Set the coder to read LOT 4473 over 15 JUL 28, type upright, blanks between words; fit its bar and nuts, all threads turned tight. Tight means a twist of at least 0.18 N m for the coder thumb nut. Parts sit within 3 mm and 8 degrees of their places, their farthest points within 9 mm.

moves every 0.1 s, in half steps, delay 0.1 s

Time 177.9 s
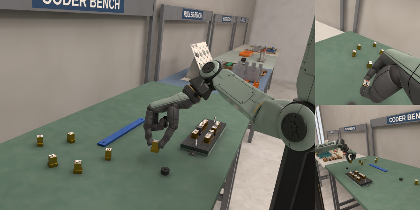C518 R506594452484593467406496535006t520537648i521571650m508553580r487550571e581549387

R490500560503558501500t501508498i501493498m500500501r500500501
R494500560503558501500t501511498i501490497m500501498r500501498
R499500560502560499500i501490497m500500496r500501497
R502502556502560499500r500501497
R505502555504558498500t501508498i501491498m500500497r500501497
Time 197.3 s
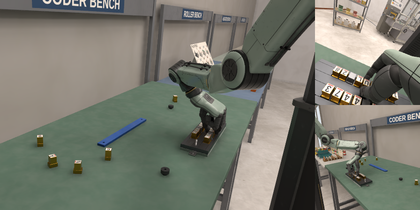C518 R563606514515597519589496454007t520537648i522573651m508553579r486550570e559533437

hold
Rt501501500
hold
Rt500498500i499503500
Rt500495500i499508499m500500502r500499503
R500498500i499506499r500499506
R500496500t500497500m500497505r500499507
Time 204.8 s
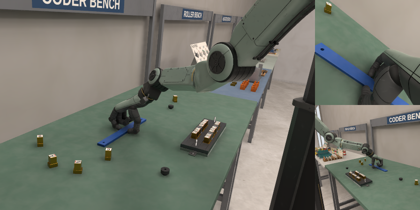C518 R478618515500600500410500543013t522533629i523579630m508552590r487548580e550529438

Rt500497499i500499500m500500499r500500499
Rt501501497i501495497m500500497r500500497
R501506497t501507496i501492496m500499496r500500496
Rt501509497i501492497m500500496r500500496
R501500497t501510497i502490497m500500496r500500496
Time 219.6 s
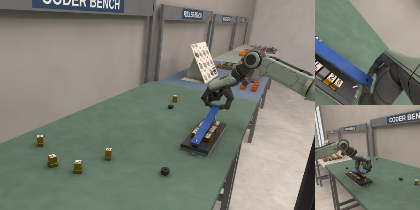C518 R572596549507598517408500540012t522534629i523577631m508554576r487552567e656549470

R507500497
R500502500
R493506503500498500500
R491510504500496500500
R495516504496498502500
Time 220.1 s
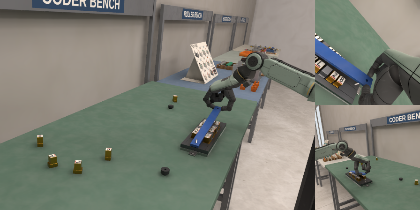C518 R573598549507598517409500542013t522534629i523577631m508554576r487552567e657549469

R500520504493498503500
R502522504493498503500
R502520504493500503500
R501516502495500502500
R501510502496500502500
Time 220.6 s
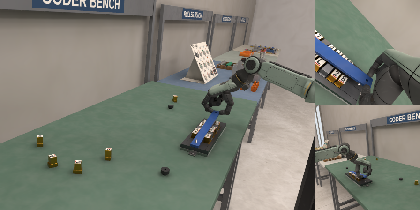C518 R572603550505599511408500540012t522534629i523577631m508554576r487552567e655549471

hold
hold
hold
R499500498499500498500
R497502499497500497500
R498506501
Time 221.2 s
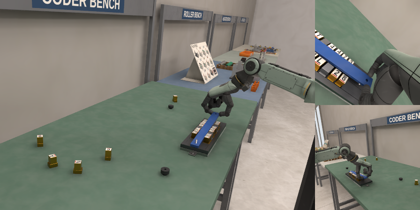C518 R572604550505599509409501540012t522534629i523577631m508554576r487552567e655549471

R500510500496500500500
R502514499495500502500
R501518502493500503500
R501520502493500503500
R500520500493500503500
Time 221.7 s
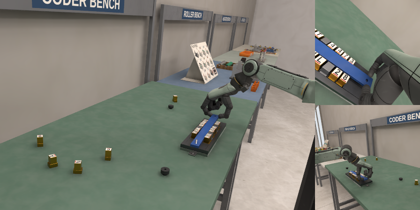C518 R572608550504600504408502540012t522534629i523577631m508554576r487552567e653549473

R500516500495500502500
R500512500496500502500
hold
hold
R500500500
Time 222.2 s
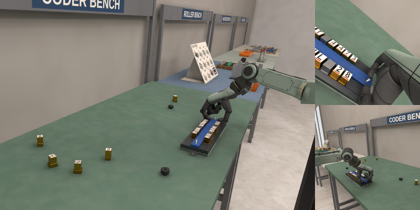C518 R572612550502600500408502540012t522534629i523577631m508554576r487552567e652549474

hold
Rt501508497i502491497
Rt500503499i500497499
Rt500499500i500501500
hold
Rt500499500i500501500
Rt500499500i500501500
Rt500496500i499503500
Rt500493501i499507499m500499504r500498504
Rt500496499i499507499m500498508r500497507
Rt500500499m500498509r500497508
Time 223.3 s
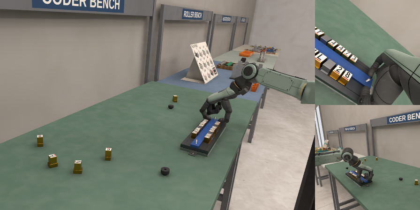C518 R572612550502600500408502540022t522527630i523583630m508553578r487551569e652549474

Ri500500501m500500508r500499507
Ri500498501m500500506r500499505
R500498500r500500504
R502496499m500500502
R502494499
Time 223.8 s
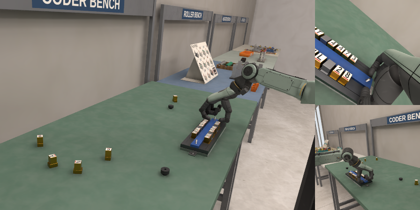C518 R572612550502600500408502540021t522528629i522584631m508552589r487548579e652549474

R500488500
R500478500
R500468500
R500460500
R500458500
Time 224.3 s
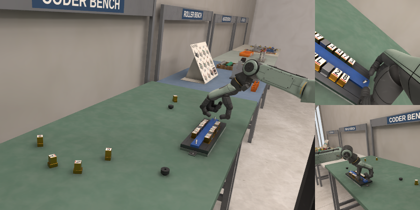C518 R572607550502600500408502540020t522529629i522584631m508552589r487549580e653549474

R500460500
R500476500
hold
hold
hold
Rt500498504i499504506
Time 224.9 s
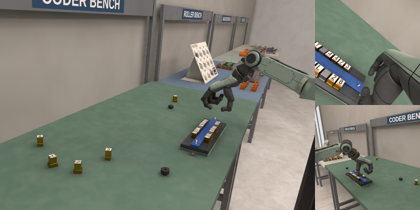C518 R572599550502600500408502540020t522529629i522584631m508552589r487549580e652549474

Rt500487515i497517516
Rt502471519i497531517
Rt499467514i499530510
Rt499473504i501522501
Rt497486499i501510499
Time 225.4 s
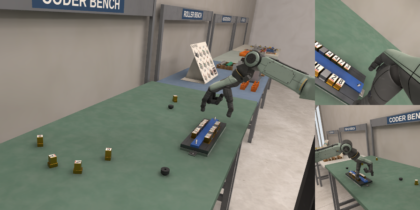C518 R572599550502600500408502540070t522496649i519619650m508552589r487549580e652549474

Rt498494499
hold
R498498496t499506501i500498501
R489492481t500510501i500496501
R478486459500498500500t500511500i500493501
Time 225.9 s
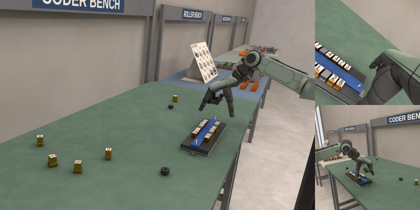C518 R572599549502600500408502540078t520491648i520624649m508552589r487549580e652549474

R467488440t500510500i500491501
R462496427t500510500i500490500
R458500418t500511500i500490500
R455500413499498503500t500511500i500490500
R454500411t500511500i500490500
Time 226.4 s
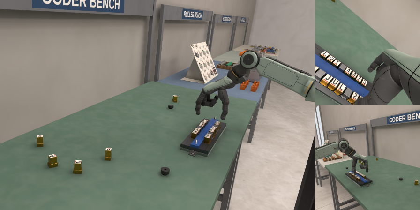C518 R562597530503600500408502539053t520508649i520608650m508552589r487549580e656549470

R454500411t500511500i500489500
R453500412498498501500t500510500i500489500
R452500410t500509500i500489500
R452500410499498503500t500508500i500489500
R454500411t500500499i500497500
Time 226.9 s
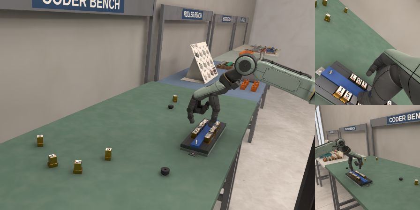C518 R549597505502600500408502538028t520524649i520591650m508552589r487549580e658549471

R454500411498498501500t500507499i500492499m500500498r500500498
R454500411t500499500i500498500m500500501r500499500
R453500412498498501500m500500501
R453500413t500506499i500492499m500500499r500500499
R453498412499498503500t500500501i499500500m500501500r500501501
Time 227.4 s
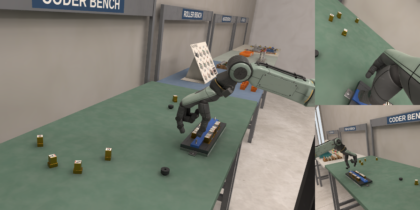C518 R536597481501600500407501537023t520526648i520585650m508552590r487548579e651549472

R454500411t500502500i500497500r500501500
R454500411498496501500t500498501i500504501m500500501r500500501
R455500413t500499500i500502500
R457500416
R460502424
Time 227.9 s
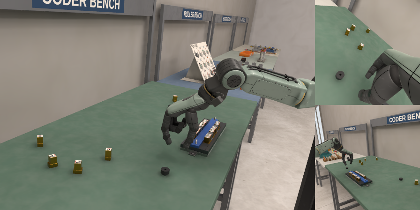C518 R523597456501600500406501535021t520528649i520584650m508553589r487548580e637548469

R466514436
R474528450498498501500
R485538471
R496538491
R502524499
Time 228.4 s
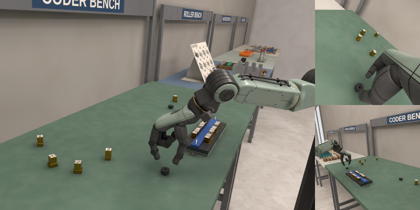C518 R515604442501600500406501534022t519527649i520584650m508552589r487548580e627545463

hold
R500502500
hold
R500500500
R500502500t500502500i500499500
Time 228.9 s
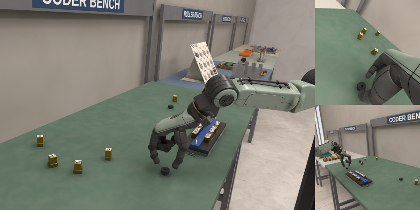C518 R516606442500600499406500534022t519527649i520584650m508552589r487548580e627545463

R503516501501500502500t500505500i500496500
R504528498t500505500
R504528498t500505500i500496500
R502522499t500504500i500495500
R500512500t500504500
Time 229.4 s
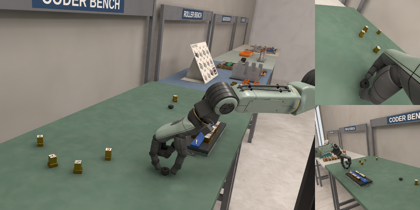C518 R516611442500600500406500534014t520533649i520580650m508552589r487548580e628545463

R500504500t500501500i500498500
Rt500507498i501493498m500500498r500500498
R500498500t501513496i502487496m500500496r500500496
R500486500t501515495i502485495
R500468500t501514496m500500496r500500496
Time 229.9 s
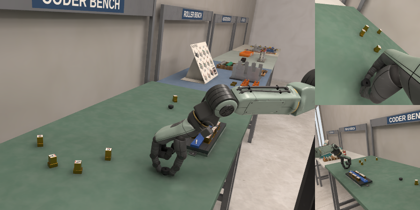C518 R516611442499600500406499534008t520537648i521576649m508553586r487549576e628545463

R501450502502502499500m500500496r500500497
R505438507502504499500i502486496m500500496r500500497
R522444534500514500500m500500496r500501497
R542458567500526500500
R559478590499536498500m500500496r500501497
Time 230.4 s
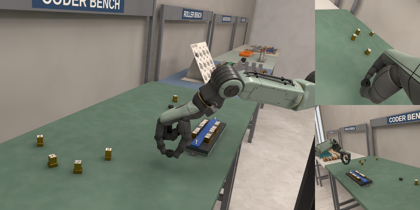C518 R519598447499600500409499542008t520537648i521576649m508553580r487549572e630546464

R566494600499540498500
R564502601502540499500m500501497r500501497
R561502595502540499500
R554502583502534499500
R547504571502530499500r500501499
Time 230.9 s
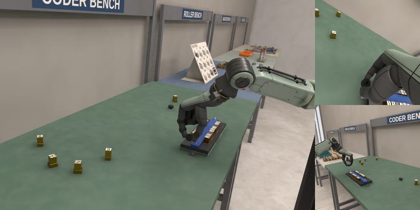C518 R536596473499600499430500571008t520537648i521576649m508554576r487551568e644549470

R535512555502522499500
R523518538501514497500
R511514519501508497500
hold
R500500500
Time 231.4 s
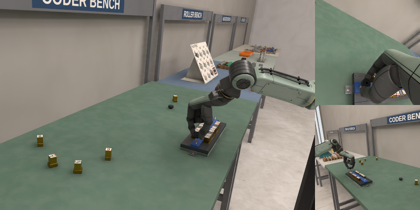C518 R543599484500600500441500581008t520537648i521576649m508554576r487551567e650549472

hold
hold
R501502502
R501506502
R501508502
R500508500
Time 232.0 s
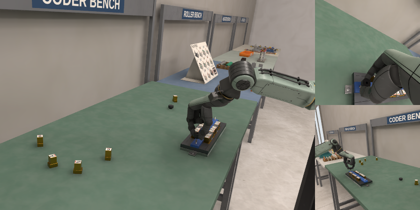C518 R543600484500600500441500581008t520537648i521576649m508554576r487551567e650549472

R500510500
R500512500
R500512500
R500512500501504502500
R502508499500526500500
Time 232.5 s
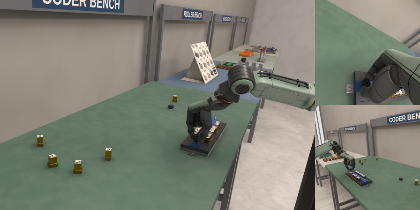C518 R543603484500600500442500582008t520537648i521576649m508554576r487551567e650549472

R502504499500550500500
R500500500502558499500
R500500500501560497500
R500500500499560498500
R500500500499556498500
